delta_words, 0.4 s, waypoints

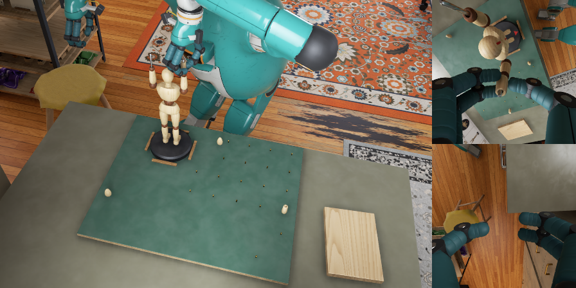R -358 734 1044, 0 100 -1, -21 -1 -98, 35, tips 0 -27 129, 12 26 131, -12 25 131. L -48 667 838, -9 100 -4, 67 9 74, 7, tips 0 13 130, 12 -12 131, -12 -10 130. Base. Camera 990, 4 75 66, 100 -5 0

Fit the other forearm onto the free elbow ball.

R right 0 close 1t500500500i500499500m500500500 L right 3 up 39 near 3 ccw 1 open 9t500503500i500495500m500495500
